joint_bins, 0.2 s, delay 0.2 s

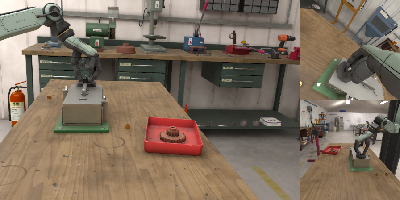R joints 34 5 100 -22 -76 37, 477 -344 121, 0 0 -100, 31 -95 0, 19, tips 20 37 148, 31 75 150, 8 74 150, -13 51 68. Torso joints 834. Base. Camera -639 -775 364, 95 15 -26, 17 -98 6

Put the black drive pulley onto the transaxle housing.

128 128 128 128 128 128 45 128 127 128 128 128 128 129 129 128 128 128 128 128 128 128 128
